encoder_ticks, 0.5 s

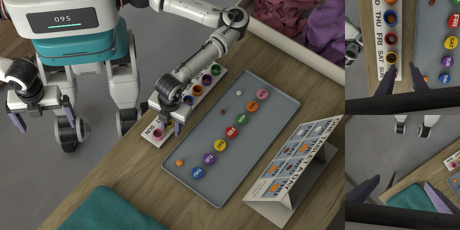R joints 120 17 -96 79 -62 98 -118, 465 -57 282, 0 0 -100, 0 100 0, 128. L joints 78 64 -80 116 85 -92 15, 405 292 61, 0 0 -100, 58 81 0, 38. Torso joints 313. Base. Camera 1179 257 1562, -48 3 -88, 11 99 -3
3418,2236,951,2943,1343,3165,710,128,2940,2780,1140,3363,3020,1003,2220,38,313,0,0,2048

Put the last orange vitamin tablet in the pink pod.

3419,2236,951,2943,1344,3165,710,128,2944,2643,1136,3079,2993,1014,2073,38,313,0,0,2048
